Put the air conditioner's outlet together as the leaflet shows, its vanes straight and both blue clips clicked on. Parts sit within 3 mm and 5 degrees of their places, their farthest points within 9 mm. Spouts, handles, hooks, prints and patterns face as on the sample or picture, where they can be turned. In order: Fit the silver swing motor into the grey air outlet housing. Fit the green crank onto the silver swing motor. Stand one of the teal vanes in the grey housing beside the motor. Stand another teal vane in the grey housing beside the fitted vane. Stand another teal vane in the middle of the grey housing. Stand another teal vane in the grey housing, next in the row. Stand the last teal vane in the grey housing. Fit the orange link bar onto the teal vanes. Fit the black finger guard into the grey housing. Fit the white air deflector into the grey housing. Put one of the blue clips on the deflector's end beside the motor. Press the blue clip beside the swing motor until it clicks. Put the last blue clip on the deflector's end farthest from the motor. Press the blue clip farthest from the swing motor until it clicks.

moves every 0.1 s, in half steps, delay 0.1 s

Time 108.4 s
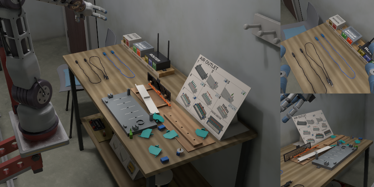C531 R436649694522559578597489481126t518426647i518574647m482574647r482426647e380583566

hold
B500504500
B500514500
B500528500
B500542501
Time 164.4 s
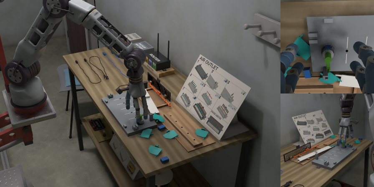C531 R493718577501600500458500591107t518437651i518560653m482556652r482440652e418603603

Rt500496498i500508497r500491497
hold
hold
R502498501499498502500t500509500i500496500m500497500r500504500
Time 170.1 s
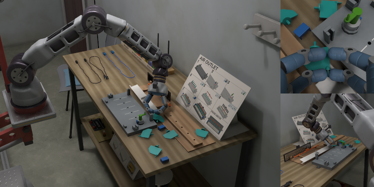C531 R513734593482578440404500528000t518492631i518508631m482509631r482493631e448631627

Rt500500499i500498498m500497498r500503498
Rt500500498r500504497
Rt500502498i500496497m500495497r500506497
hold
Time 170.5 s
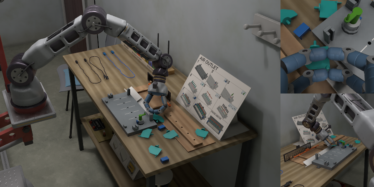C531 R513734593482578440404500528000t518493631i518506630m482508631r482493631e448631627

hold
hold
R500498500
R500494500
R500482500
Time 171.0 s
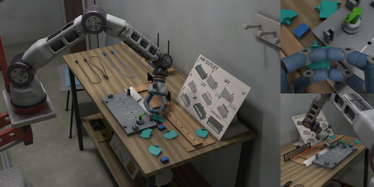C531 R513734593482578440404500528000t518494630i518506630m482508631r482494632e448631627

R500472500
R500472500
R500478500
R500488500t500501499i500497499
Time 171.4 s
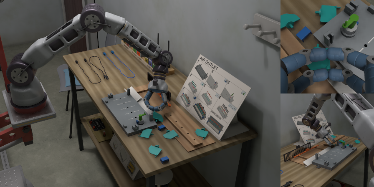C531 R513730593482578440404500528000t518494630i518506630m482508631r482494632e446628627

hold
hold
hold
R500504500
R500510500
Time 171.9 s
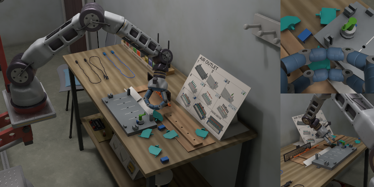C531 R513728593482578440404500528000t518493630i518506630m482508631r482494632e446628627

R500520500
R500526500
R500524500
R500516500
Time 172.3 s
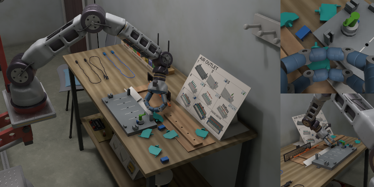C531 R513733593482578440404500528000t518493630i518506630m482508631r482494632e447629627

Rm500494497
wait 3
Rt500501499i500498498m500495497r500505497
Rt500498499i500502499m500499498r500500498
Rt500493500i500507500m500504499r500495499
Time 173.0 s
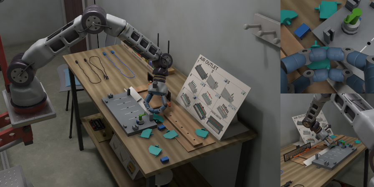C531 R513734593482578440404500528000t518493630i518506630m482508632r482494632e448630627

Rt500492501i500509501m500506499r500492499
Rt500494501m500506500
hold
hold
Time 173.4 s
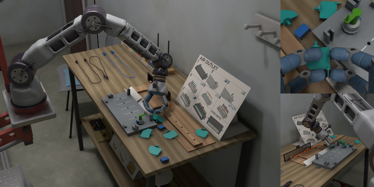C531 R513734593482578440404500528012t518485631i518513631m482513630r482488630e448630627

Rt500501500
Rt500501500
hold
Ri500499500
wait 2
R500494500
R501486498501502498500t500499500i500501500m500502500r500499500
R504474495503512493500
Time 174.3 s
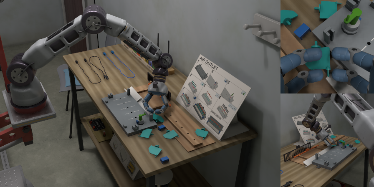C531 R513734593482578440404500528012t518486631i518514631m482514631r482486631e448630627

R508466492508524486500m500501500
R510468487513540475500t500499500i500501500r500499500
R512476483518552469500
R513486480519558467500
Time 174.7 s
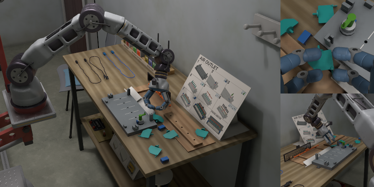C531 R515728592481583447410507543014t518485631i518515631m482516631r482485631e446627624

R512492481519558467500
R512496481520558465500
R512500481520558465500
R512504481520558465500
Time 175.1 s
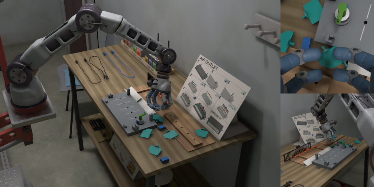C531 R517726588484593467438517576015t518484631i518516631m482516631r482484631e444625617

R512508483519558467500
R510510482518554469500
R508516486516548472500
R507516490511536479500
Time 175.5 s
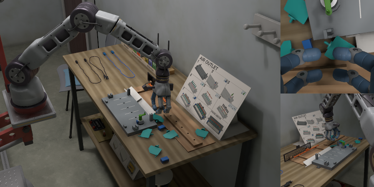C531 R520728585496599484477515596015t518484631i518516631m482516631r482484631e440622610

R503516493506522485500
R502512496503510493500
hold
hold
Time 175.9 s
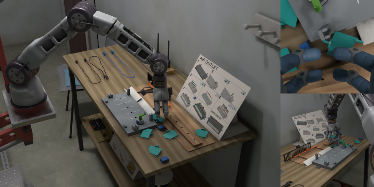C531 R521731584505599489496511599015t518484631i518516631m482516631r482484631e439620607

hold
R501508503
R501518503497500501500
R499530502497500503500
R499534502
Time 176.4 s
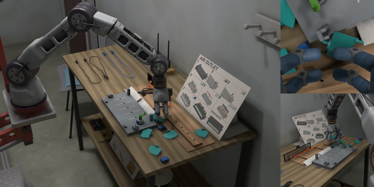C531 R522732584505599489497511599015t518484631i518516631m482516631r482484631e439621607

R499530502
R499518502
R500506500
Rt500502500i500499500m500498500r500502500
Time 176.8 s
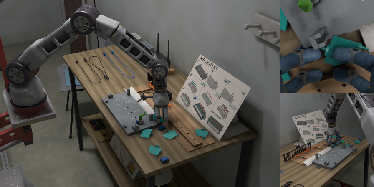C531 R521738584504599488497512599015t518484631i518515630m482516631r482484631e441624607

Rt500505500i500496501m500495500r500505500
Rt500505500
Rt500504500i500496501m500495500r500505500
Rt500504500i500496501m500495500r500505500
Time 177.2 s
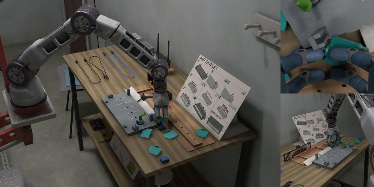C531 R521738584504599488497512599006t518489631i518511630m482512631r482488631e442624607

Ri500496501m500495500r500505500
Rt500504500i500496501m500495500r500505500
Rt500500499i500500501m500499499r500501499
Rt500505495i500491494m500491494r500509494
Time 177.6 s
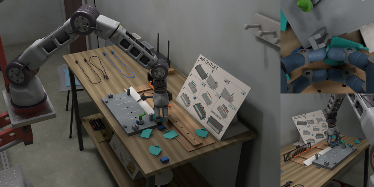C531 R521738584504599488497512599001t518491631i518508631m482507631r482493631e442624607

Rt500511491i500483487m500483487r500517487
Rt500516488i500477482m500478482r500522482
Rt500514490m500479483r500521483
Rt500514490m500478483r500522483
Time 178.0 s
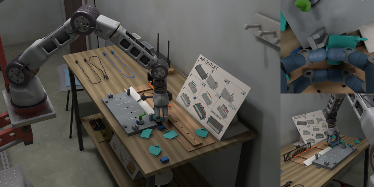C531 R521738585504599488497512599000t518493629i518507629m482505629r482495629e442624607

R499498497i500477483m500479485
R499492497
R499486497t501513491
R501482498
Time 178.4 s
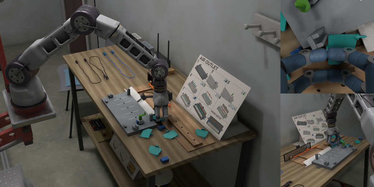C531 R521737585504599488497512599000t518494629i518508630m482505629r482495629e441624607

R501486498
hold
R499498497t499513491i500476481r500521484
hold
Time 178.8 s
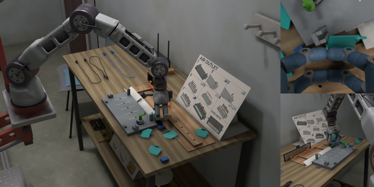C531 R521735584504599488497512599000t519494630i518507630m482505629r482495629e441623608

hold
R498486499
R498466499t500512491i500479483m500481486r500520486
R497428501t500510493i500482486m500484489r500516489
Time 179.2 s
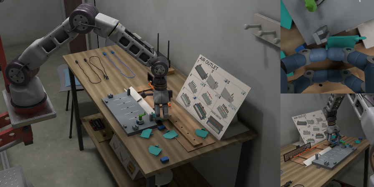C531 R521733584504599488497512599000t518493630i518507630m482505629r482495629e440622607

R497400503t500509493i500483487m500485490r500515490
R491374505t500507495i500486490m500489493r500512493
R489368506t500505496i500489492m500491495r500510494
R483362508
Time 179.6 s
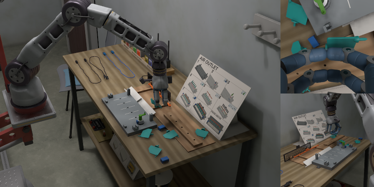C531 R520713585504599488496512599000t518493630i518506630m482505629r482495629e434614609

R477366512500496496500t500506496i500488492m500490494r500511494
R462374516503486484500t500508495i500486490m500487492r500513492
R451390522504476471500i500487490m500488492r500512492
R439446526505466459500t501507496i500488492m500489494r500511493
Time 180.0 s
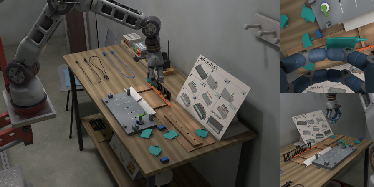C531 R514686588512599490491512599000t518493630i518506630m482505629r482494629e420603612

R437512529506462455500t501506496i500489492m500491494r500510494
R442576523505472463500t500507495i500487491m500488493r500512492
R455614518503484477500t500510493i500486490m500486491r500515490
R468634514t500511493i500484489m500483488r500518488
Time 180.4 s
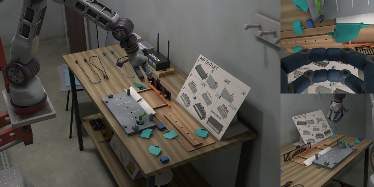C531 R504691593540592498474513596000t519494629i518504629m482505629r482494629e397590614

R478634510t500512492i500482488m500481487r500520486
R486628507500500500500t500513491i500480486m500479485r500522484
R489616504t500514490i500479484m500478483r500522483
R495586502i500479484r500523483
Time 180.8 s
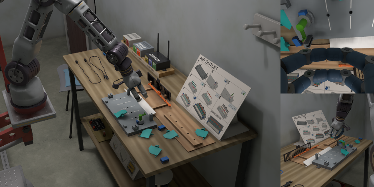C531 R499717595542591499472513595000t519494629i518504629m482505629r482495630e405594612

R497556501t500512491i500481486m500480485r500520485
R497524501t500508494i500487491m500485490r500515490
Rt500504497i500493495m500491494r500509494
Rt500499500i500499499m500498499r500502498
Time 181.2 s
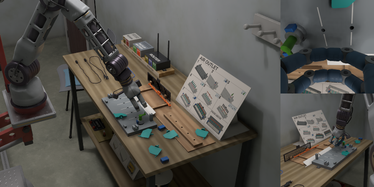C531 R499727595542591499472513595000t519494629i518504629m482505629r482495630e413598610

R503500499t500498500i500502500m500500499r500500499
Rr500500499
hold
Rt500502498i500496498m500495497r500505497
R500502500t500509494i500487491m500487491r500514490
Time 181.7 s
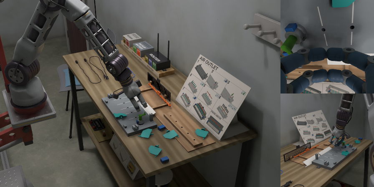C531 R499727595542591499472513595000t519492629i518507629m482507629r482493630e413598610

R500506500t500514490i500480484m500480484r500521483
R499512502t500511492i500483487m500482486r500518485
R500518500t499506495i500489492m500488491r500512491
R500520500t499502498i500495497m500494496r500506496
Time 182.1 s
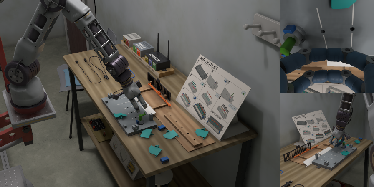C531 R499729595542591499472513595000t519494628i518505628m482505628r482495628e414599610

R500516500t499498501i500501500m500501500r500499500
R499510502t500497502i500503502m500502501r500498501
R500504500t500497501i500503501m500502501
hold
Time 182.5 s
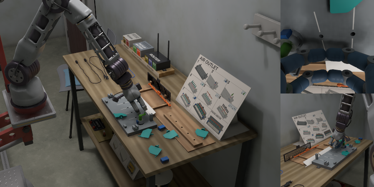C531 R499732595542591499472513595000t518491629i518506629m482507629r482493629e416600609

Rt500497501i500504502m500506502r500494502
Rt500501502i500500502m500501502r500499502
Rt500496501i500507501m500507501r500493501
Rt500495500i500507500m500506500r500493500
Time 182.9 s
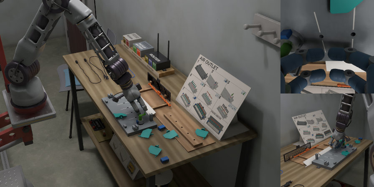C531 R499732595542591499472513595003t518489631i518509631m482510630r482490631e416600609

Rm500506500r500494500
Rt500498500m500503500r500497500
Ri500501500
Rm500499500r500501500
R499500502i500499500
Rt500501500
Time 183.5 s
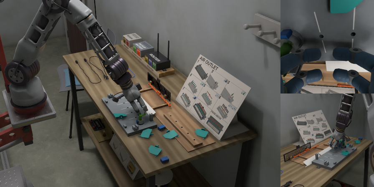C531 R499732595542591499472513595015t518485631i518516630m482516630r482484631e416600609

R499500502
Rm500499500r500501500
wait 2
R500494500
R500488500500498500500m500501500r500499500
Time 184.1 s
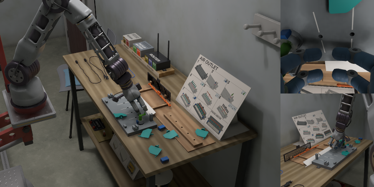C531 R499732595542591499472513595013t518485631i518515630m482514630r482486631e416600609

R499480502497494501500
R496480500491490505500
R490478502484484511500
R484482502478478515500
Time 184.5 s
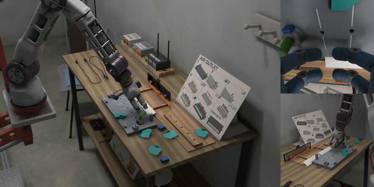C531 R498729595541591499469515594013t518486631i518515630m482515630r482485631e414599610

R476484500472470520500
R470486500466464524500
R462484501460458526500
R461486500457456529500
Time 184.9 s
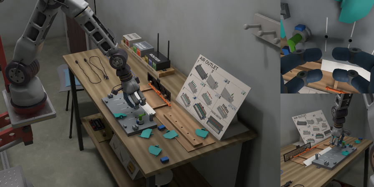C531 R494725595530595488449527582013t518486631i518515630m482515630r482485631e411597614

R458490501456454531500
R458492501456454531500
R457494503457454529500
R457498503457456529500
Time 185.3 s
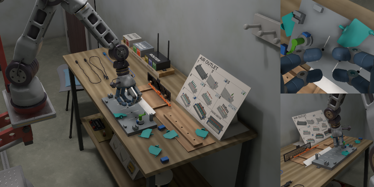C531 R485723595518593467421534552013t518486631i518515630m482515630r482485631e409595620

R457502503457456529500
R455504502457454529500
R457506503457454529500
R458508501457456529500
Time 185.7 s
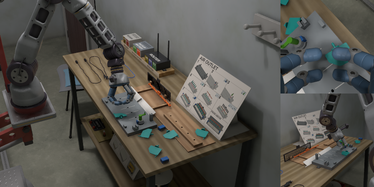C531 R476723595515583446405527514013t518486631i518515630m482515630r482485631e410595626

R462514501459458528500
R467516501465462526500
R477516503472472519500
R488512503482482512500
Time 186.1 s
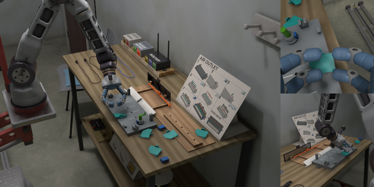C531 R468725595519568429402507480013t518486631i518515630m482515630r482485631e414598632

R496508500
hold
R498500499500500500500
R500500500
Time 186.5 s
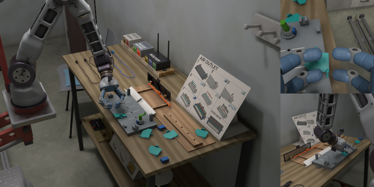C531 R466726595522563425404500472013t518486631i518515630m482515630r482485631e416600635

hold
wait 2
R500510500
R501520498
R501532498
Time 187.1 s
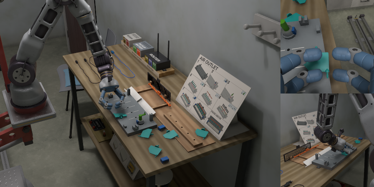C531 R467727595522563425404500472013t518486631i518515630m482515630r482485631e417600635

R501536498500498500500
R500530500
R500516500
R500506500
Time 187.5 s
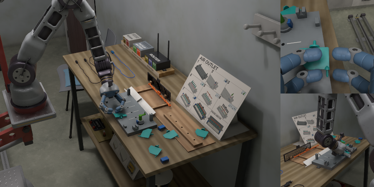C531 R467733594523563425404500471013t518486631i518515630m482515630r482485631e422604636

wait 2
R500500500r500500501
R500498500
R500500500
hold
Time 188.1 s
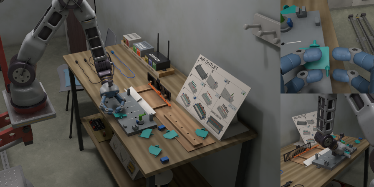C531 R467734594523563426404500471013t518486631i518515630m482515630r482485631e423605636

R500502500t500502500i500499500m500499500r500502500
Rt500505500i500496500m500495500r500505500
hold
Rt500504500i500495500m500495500r500505500
Rt500503500i500495500m500495500r500505500
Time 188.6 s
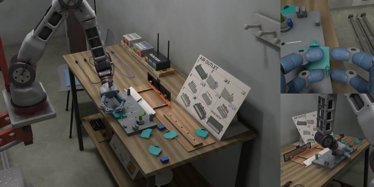C531 R467734594523563426404500471007t518489631i518512630m482512630r482488630e423605636

Rt500503500m500495500r500505500
Rt500503500i500495500m500495500r500505500
Rt500504500i500496500m500501500
Rt500500499i500498499m500497498r500502499
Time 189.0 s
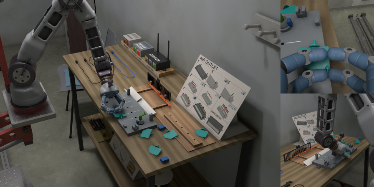C531 R467734594523563426404500471000t518493631i518508630m482508631r482493630e423605636

Ri500498498
Rt500500498
Rt500502499i500497499m500495498r500503499
Ri500497499
Rm500495498
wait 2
R501500498
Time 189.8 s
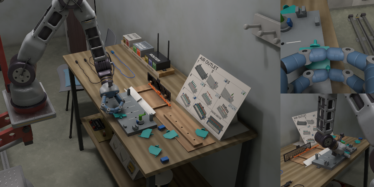C531 R467734594523563426404500471000t518493630i518506630m482508631r482494630e423605636

R501496498
R500484500
R500472500
R500472500
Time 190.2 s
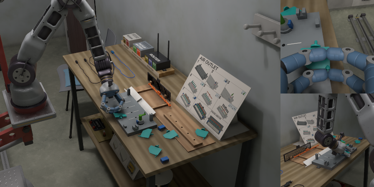C531 R467732594523563426404500471000t518493630i518506630m482508631r482493631e422604635

R500478500
R500488500
hold
hold
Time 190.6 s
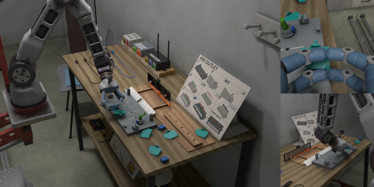C531 R467728594523563426404500471000t518493630i518506630m482508631r482493631e418601635

hold
R502496501502506494500
R504494500504512486500
R509488500507524475500
R515486500510534463500
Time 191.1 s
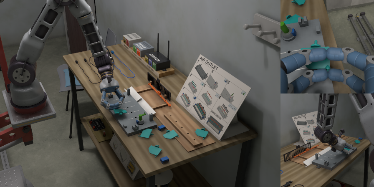C531 R467727594522563426403506476000t518493630i518506630m482508631r482493631e417601634

R519484502512542453500
R522488501513546449500
R523490501513548449500
R526490500514548447500
